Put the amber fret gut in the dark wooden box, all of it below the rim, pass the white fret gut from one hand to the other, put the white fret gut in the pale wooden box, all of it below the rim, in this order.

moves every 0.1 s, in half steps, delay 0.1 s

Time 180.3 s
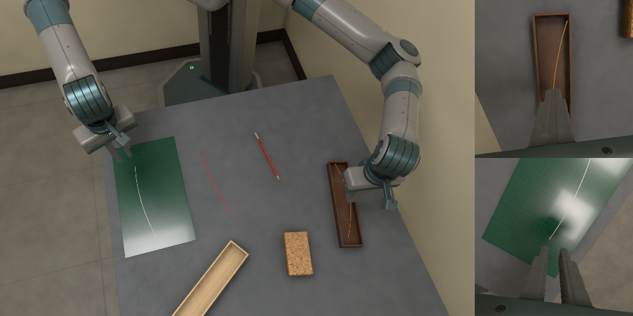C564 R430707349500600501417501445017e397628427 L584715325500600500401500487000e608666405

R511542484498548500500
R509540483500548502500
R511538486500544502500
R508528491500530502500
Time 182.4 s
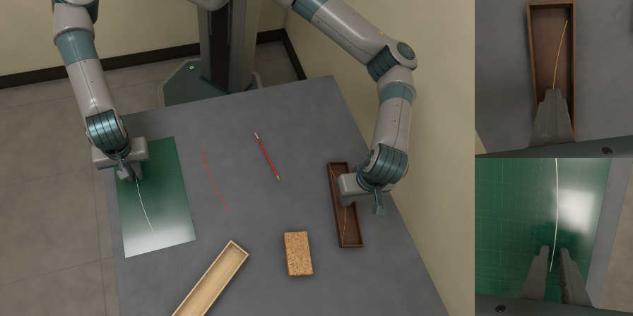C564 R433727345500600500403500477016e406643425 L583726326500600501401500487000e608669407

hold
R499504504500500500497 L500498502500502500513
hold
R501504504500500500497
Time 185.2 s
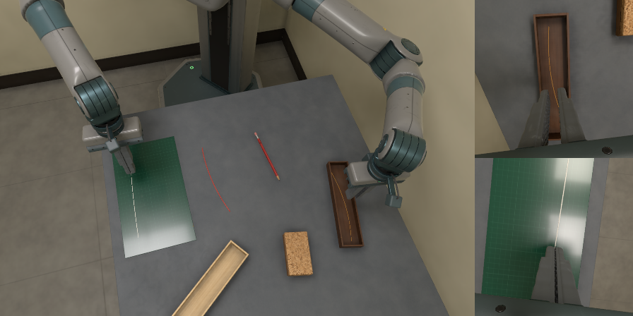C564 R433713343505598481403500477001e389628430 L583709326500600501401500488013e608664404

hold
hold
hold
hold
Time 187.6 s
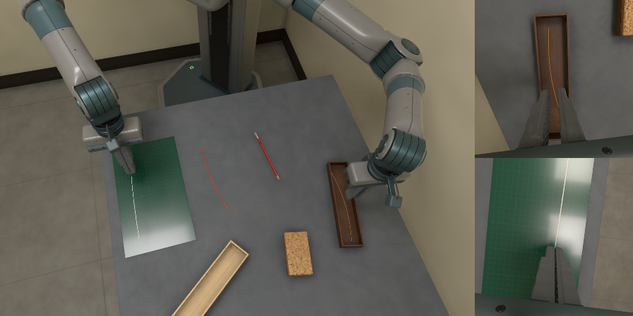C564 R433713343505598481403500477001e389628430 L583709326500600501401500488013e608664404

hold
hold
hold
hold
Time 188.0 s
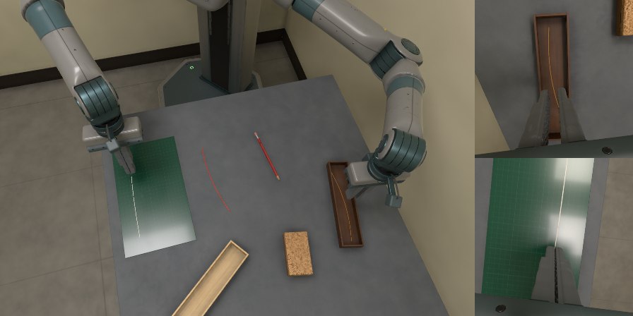C564 R433713343505598481403500477001e389628430 L583709326500600501401500488013e608664404

hold
hold
hold
hold
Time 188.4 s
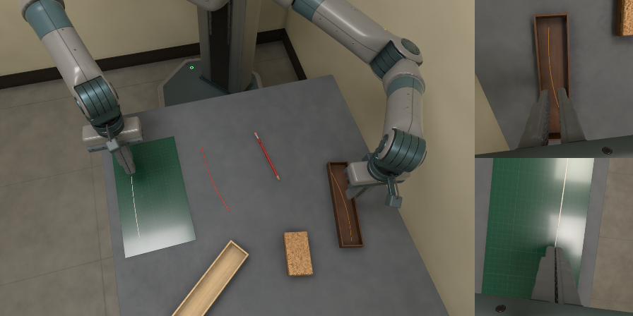C564 R433713343505598481403500477001e389628430 L583709326500600501401500488013e608664404

hold
hold
hold
hold
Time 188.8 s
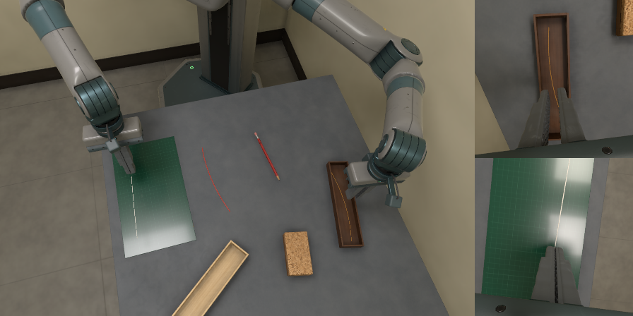C564 R433713343505598481403500477001e389628430 L583709326500600501401500488013e608664404

hold
hold
hold
hold
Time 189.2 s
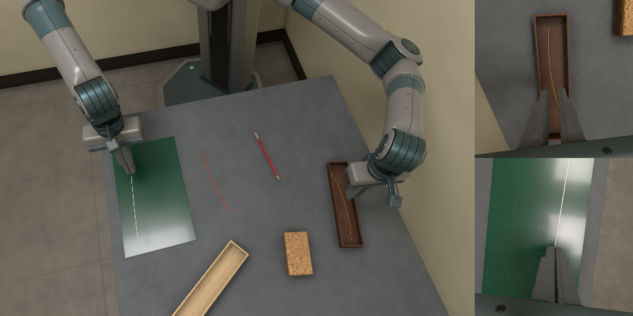C564 R433713343505598481403500477001e389628430 L583709326500600501401500488013e608664404

hold
hold
hold
hold
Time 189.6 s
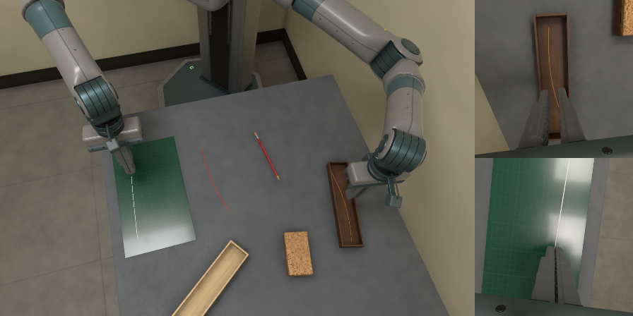C564 R433713343505598481403500477001e389628430 L583709326500600501401500488013e608664404

hold
hold
hold
hold
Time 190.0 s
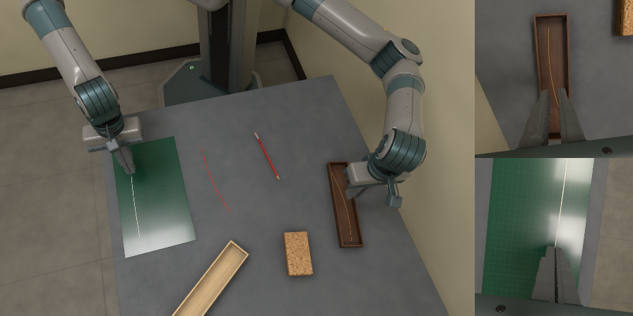C564 R433713343505598481403500477001e389628430 L583709326500600501401500488013e608664404

hold
hold
hold
hold
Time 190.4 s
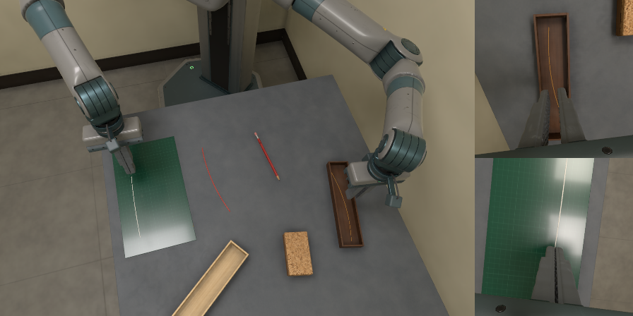C564 R433713343505598481403500477001e389628430 L583709326500600501401500488013e608664404

hold
hold
hold
hold
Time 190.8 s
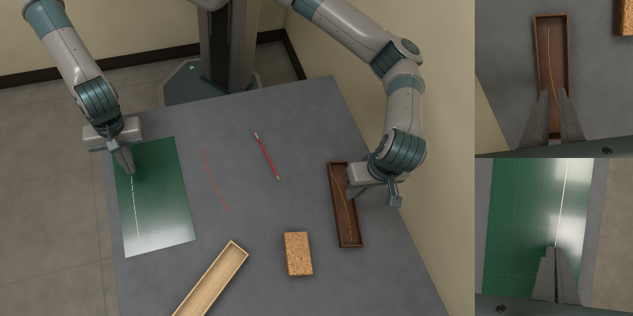C564 R433713343505598481403500477001e389628430 L583709326500600501401500488013e608664404

hold
hold
hold
hold
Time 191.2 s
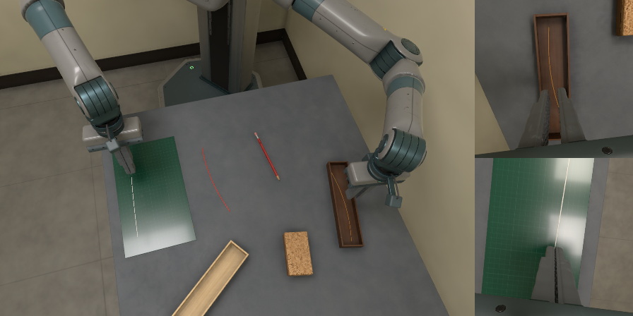C564 R433713343505598481403500477001e389628430 L583709326500600501401500488013e608664404

hold
hold
hold
hold
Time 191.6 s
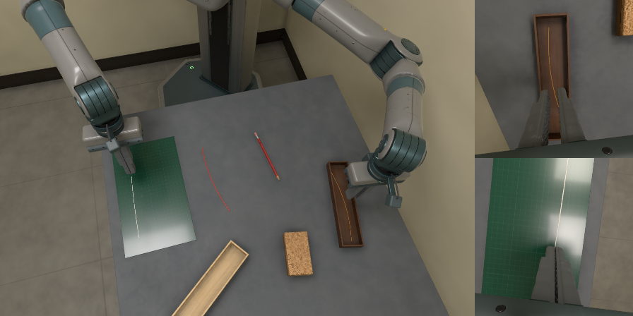C564 R433713343505598481403500477001e389628430 L583709326500600501401500488013e608664404

hold
hold
hold
hold
hold
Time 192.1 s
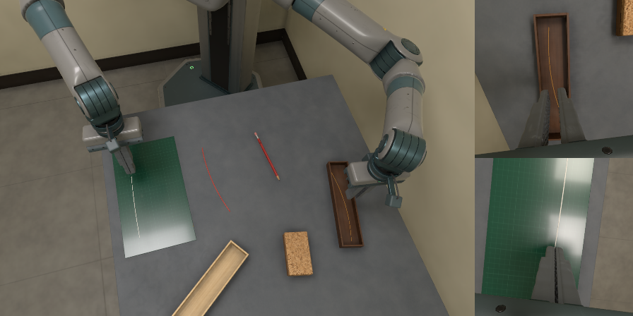C564 R433713343505598481403500477001e389628430 L583709326500600501401500488013e608664404

hold
hold
hold
hold
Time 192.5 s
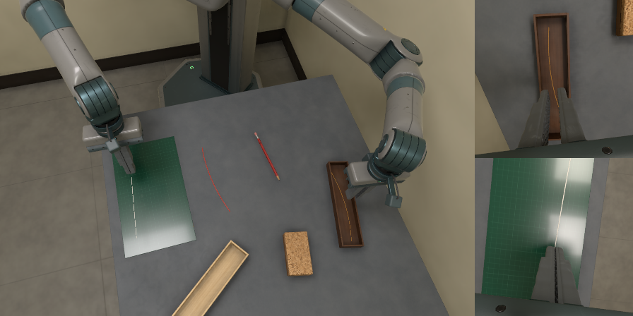C564 R433713343505598481403500477001e389628430 L583709326500600501401500488013e608664404

hold
hold
hold
hold
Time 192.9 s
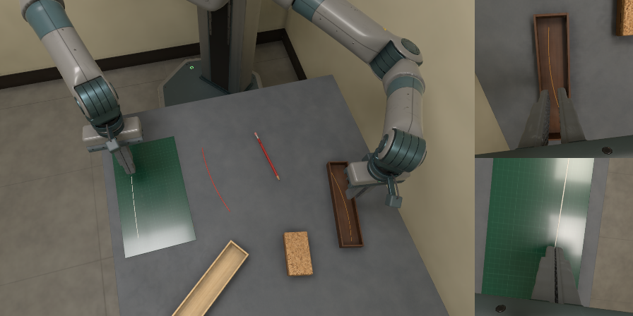C564 R433713343505598481403500477001e389628430 L583709326500600501401500488013e608664404

hold
hold
hold
hold
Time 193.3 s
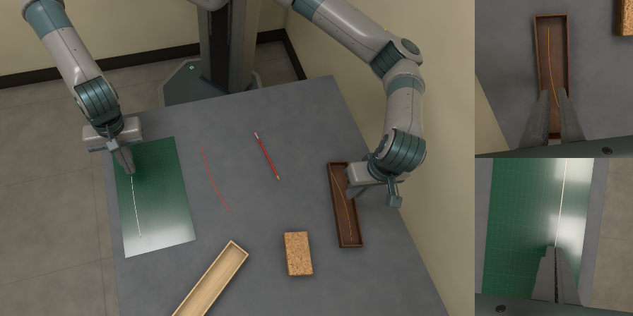C564 R433713343505598481403500477001e389628430 L583709326500600501401500488013e608664404

hold
hold
hold
hold
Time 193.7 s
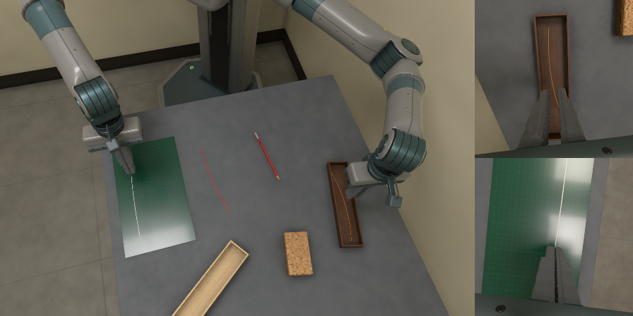C564 R433713343505598481403500477001e389628430 L583709326500600501401500488013e608664404

hold
hold
hold
hold
hold
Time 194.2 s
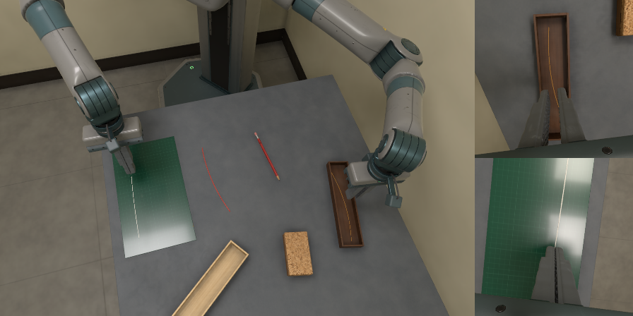C564 R433713343505598481403500477001e389628430 L583709326500600501401500488013e608664404

hold
hold
hold
hold
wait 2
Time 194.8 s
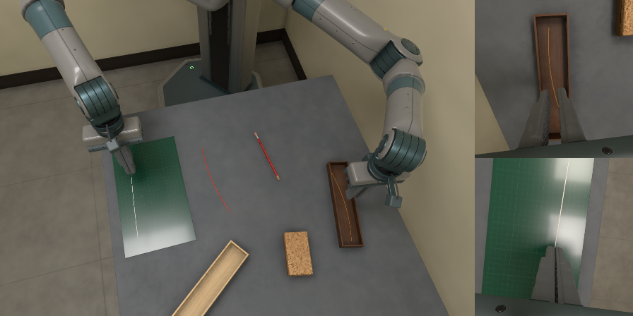C564 R433713343505598481403500477001e389628430 L583709326500600501401500488013e608664404

hold
hold
hold
hold
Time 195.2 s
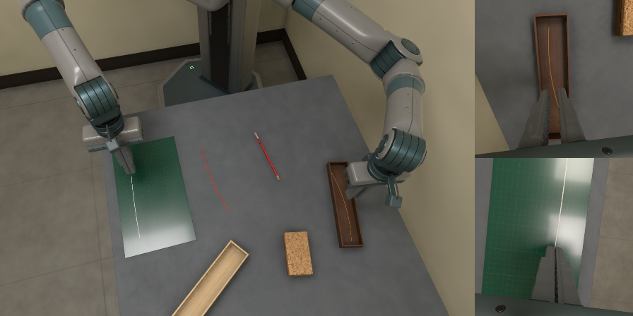C564 R433713343505598481403500477001e389628430 L583709326500600501401500488013e608664404

hold
hold
hold
hold
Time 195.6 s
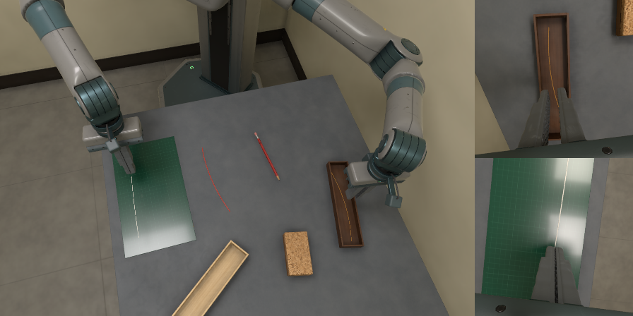C564 R433713343505598481403500477001e389628430 L583709326500600501401500488013e608664404

hold
hold
hold
hold
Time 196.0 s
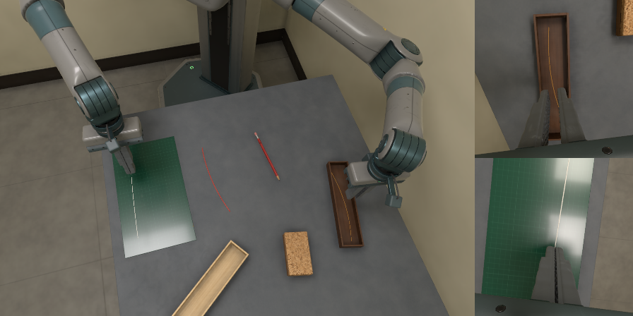C564 R433713343505598481403500477001e389628430 L583709326500600501401500488013e608664404

hold
hold
hold
hold
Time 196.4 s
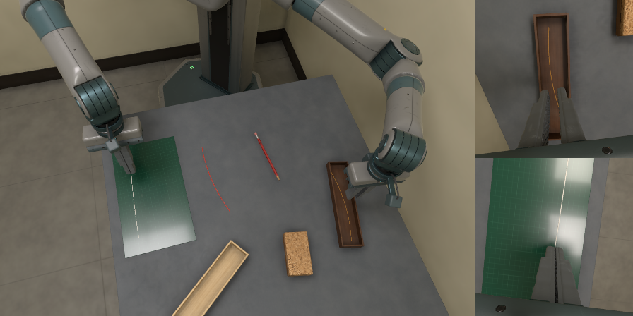C564 R433713343505598481403500477001e389628430 L583709326500600501401500488013e608664404

hold
hold
hold
hold
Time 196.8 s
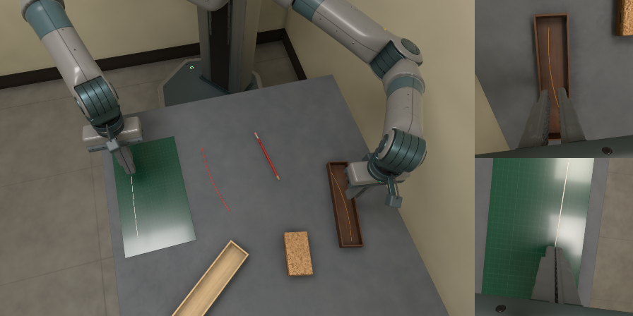C564 R433713343505598481403500477001e389628430 L583709326500600501401500488013e608664404

hold
hold
hold
hold
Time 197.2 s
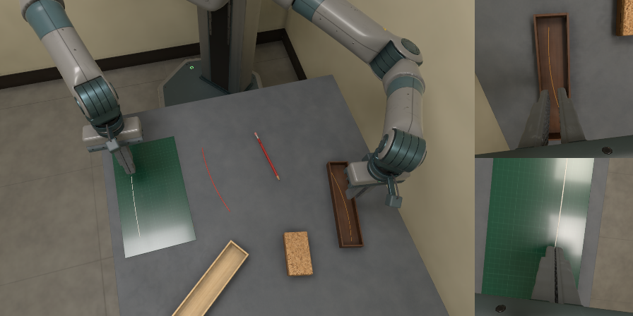C564 R433713343505598481403500477001e389628430 L583709326500600501401500488013e608664404

hold
hold
hold
hold
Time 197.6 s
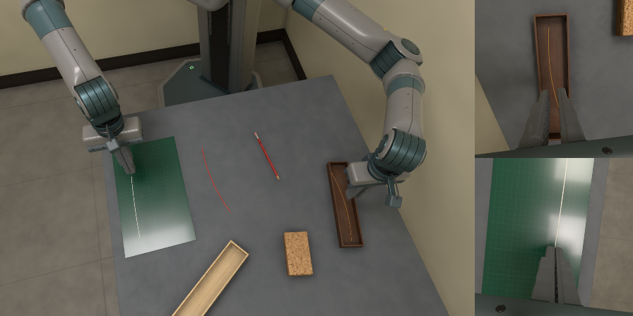C564 R433713343505598481403500477001e389628430 L583709326500600501401500488013e608664404

hold
hold
hold
hold
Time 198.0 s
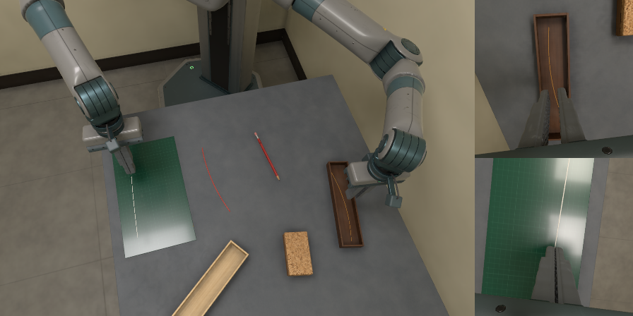C564 R433713343505598481403500477001e389628430 L583709326500600501401500488013e608664404

hold
hold
hold
hold
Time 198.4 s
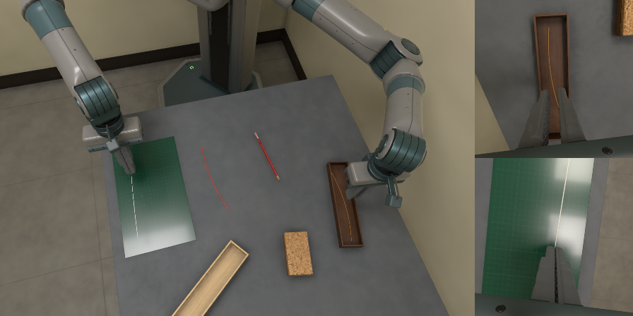C564 R433713343505598481403500477001e389628430 L583709326500600501401500488013e608664404

hold
hold
hold
hold
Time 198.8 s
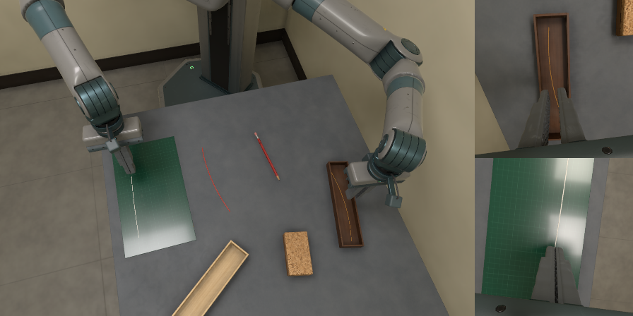C564 R433713343505598481403500477001e389628430 L583709326500600501401500488013e608664404

hold
hold
hold
hold
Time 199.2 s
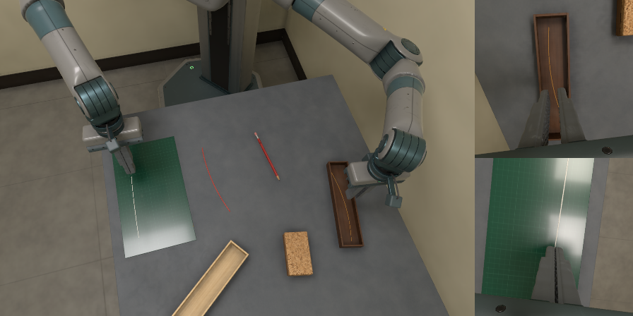C564 R433713343505598481403500477001e389628430 L583709326500600501401500488013e608664404

hold
hold
hold
hold
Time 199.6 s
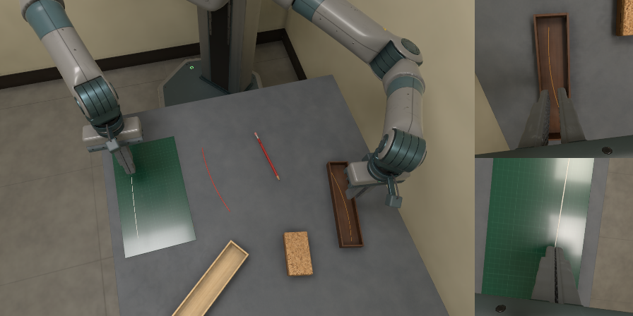C564 R433713343505598481403500477001e389628430 L583709326500600501401500488013e608664404

hold
R497494506498484500500 L470492509494512499504e507484505
R494490509498470500500 L438488515488524500500e510490512
R490486512498458500500 L411486523484536499500e508492510
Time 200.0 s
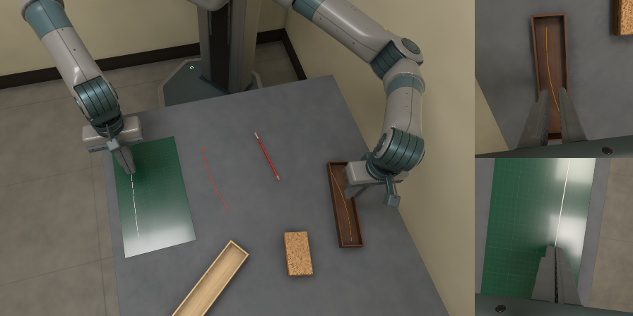C564 R433712343506598481405500470001e388628430 L580708327500600498400500493017e609663405

R489484514500454500500 L400484525482540501500
R490486512500454500500 L396484524481542503500
R492486513500454500500 L396486524481544505500
R490486512500454500500 L394486524481544507500
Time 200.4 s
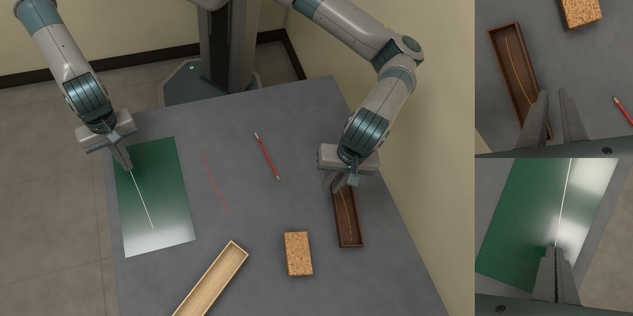C564 R431710345511598483416500446001e384629431 L563706330499599487401501517017e609664406

R489484514500454500500 L394486526483544507500
R491484515500454500500 L392484526482544509500
R491486515498454500500 L392484526482544509500e496484489
R491486515498454498500 L392484526484544511500
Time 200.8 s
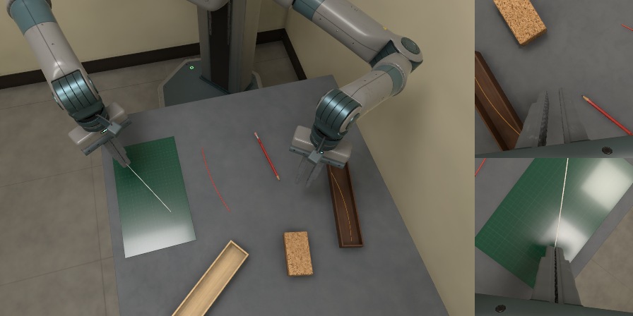C564 R430708347515598487434500425001e382630432 L545704334491597478409501541017e609664405

R489486514500454500500 L392484528484544511500e493484484
R489486514500454500500 L390484527486544512500e493484483
R489486514500452500500 L390484527485544514500
R489486514500452500500 L390486527485542514500
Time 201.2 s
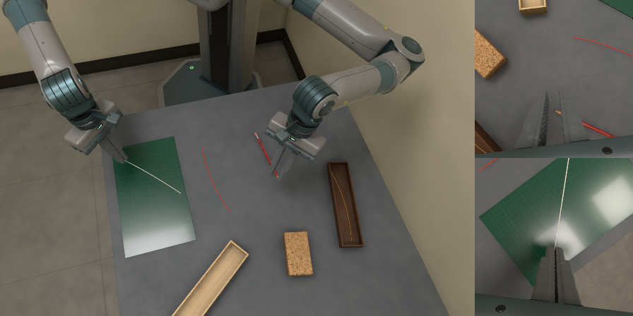C564 R428706349518598491456500410001e380632433 L526702337479594473422500563017e608661402

R489484514500454500500 L389486529485542516500
R489484516500454500500 L389486529487544516500
R489486516500454500500 L389484531489544518500
R489486516500454500500 L389484531489544518500
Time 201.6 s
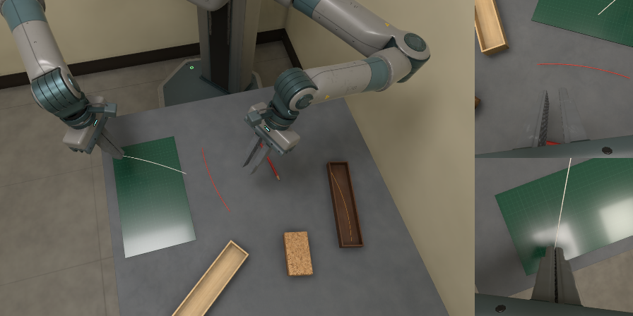C564 R426704351520598497482500402001e380632433 L508700342465590473440500580017e606652398

R489486514500456500500 L389486533491544519500
R494490511500468500500 L391486531491544519500e466366463
L391486531493544519500e449374456
L390486533494544521500e441396455
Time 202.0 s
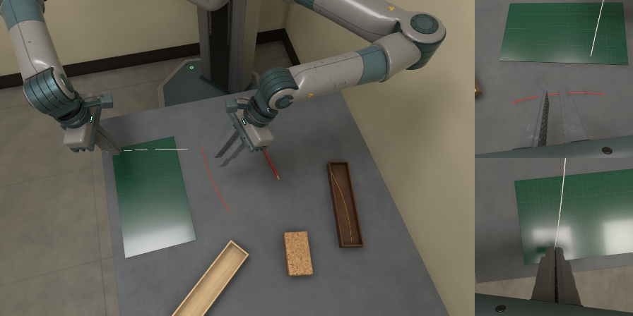C564 R425702352520598501503500400001e381633432 L489699347451584479462500592017e601631392

L390484533494542521500e431418451
L397486531495540519500
L406486528497536518500
L421488525497532516500
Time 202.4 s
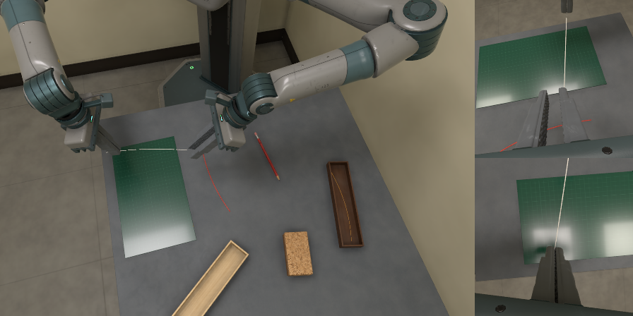C564 R425702352520598501503500400001e381633432 L472697352439578491485500599017e590618384

L438490519498524514500
L461492513498516510500
L480494509
hold
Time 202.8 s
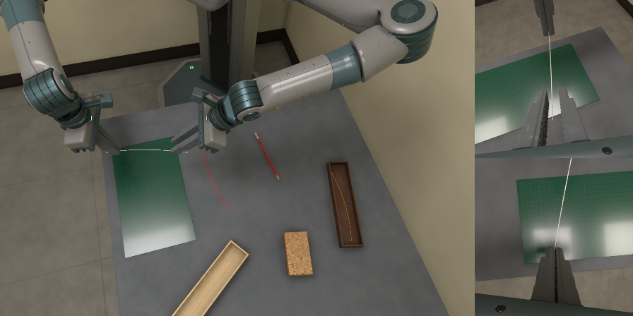C564 R425702352520598501503500400001e381632432 L464696354434575497496500600017e585616380

L497496504
hold
hold
hold
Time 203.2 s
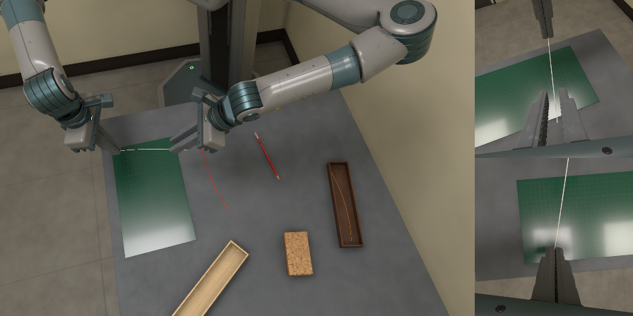C564 R425702352520598501503500400001e381632432 L463696354433574497496500600017e585616380

hold
hold
hold
hold
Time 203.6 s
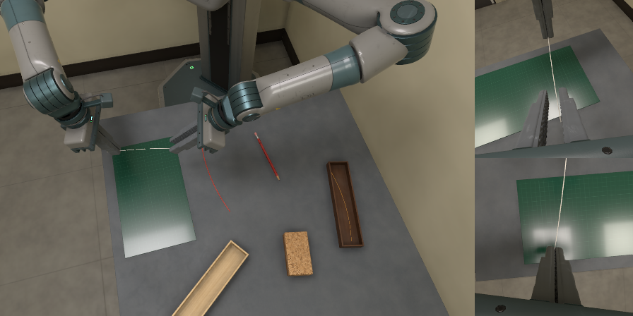C564 R425702352520598501503500400001e381632432 L463696354433574497496500600017e585616380

hold
hold
hold
hold
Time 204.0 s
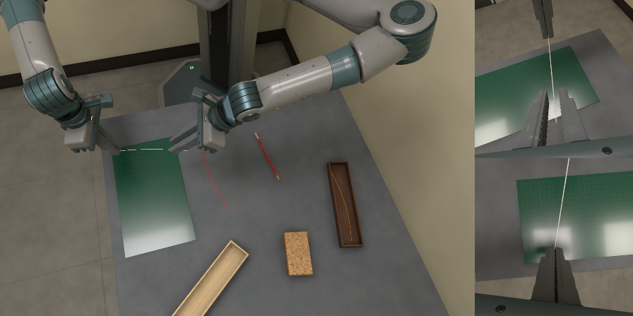C564 R425702352520598501503500400001e381633432 L463696354433574497496500600017e585616380

hold
hold
hold
hold
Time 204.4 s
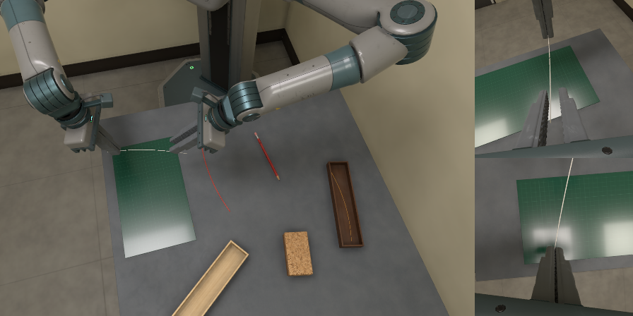C564 R425702352520598501503500400001e381633432 L463696354433574497496500600017e585616380

hold
hold
hold
hold
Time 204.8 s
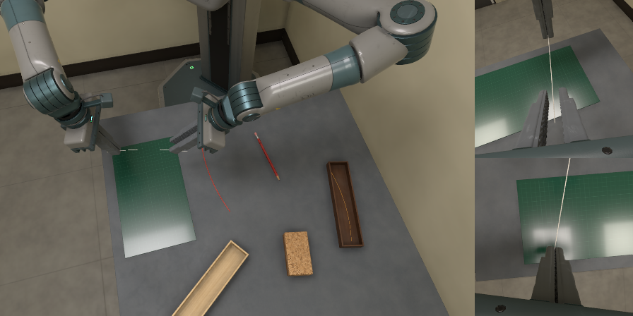C564 R425702352520598501503500400001e381633432 L463696354433574497496500600017e585616380

hold
hold
hold
hold
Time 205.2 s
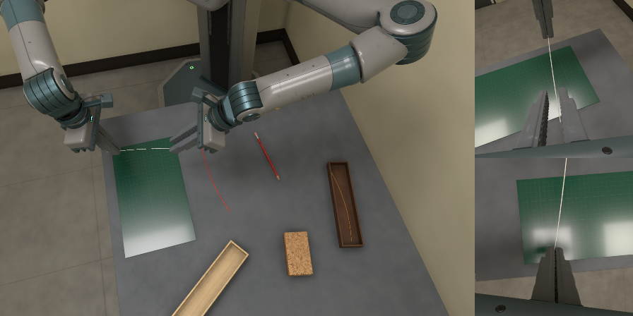C564 R425702352520598501503500400001e381633432 L463696354433574497496500600017e585616380

hold
hold
hold
hold
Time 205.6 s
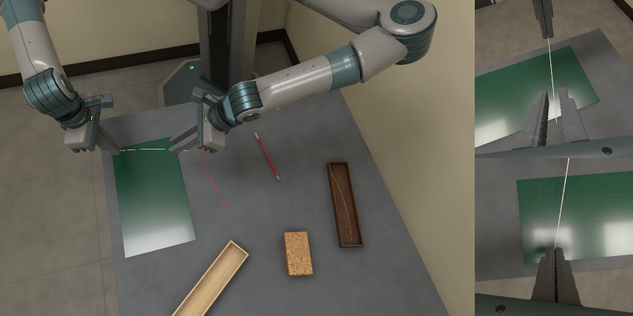C564 R425702352520598501503500400001e381633432 L463696354433574497496500600017e585616380

hold
hold
hold
hold
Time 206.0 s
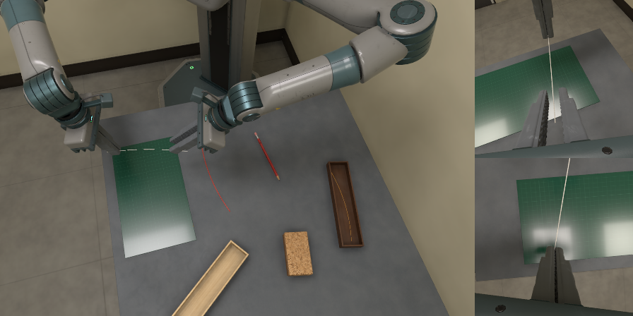C564 R425702352520598501503500400001e381633432 L463696354433574497496500600017e585616380

hold
hold
hold
hold
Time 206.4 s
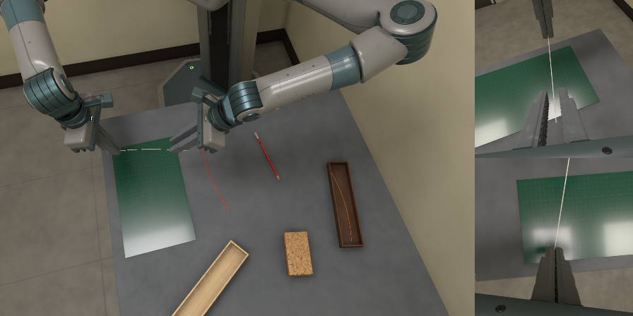C564 R425702352520598501503500400001e381633432 L463696354433574497496500600017e585616380

hold
hold
hold
hold
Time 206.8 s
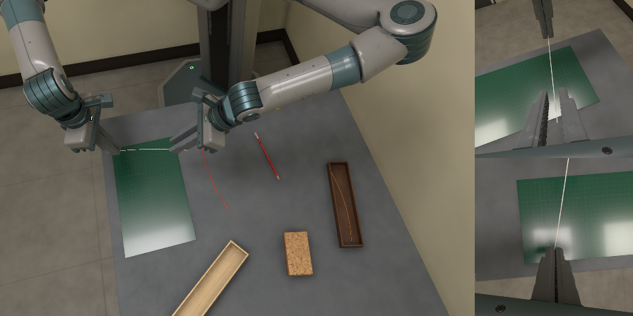C564 R425702352520598501503500400001e381633432 L463696354433574497496500600017e585616380

hold
hold
hold
hold
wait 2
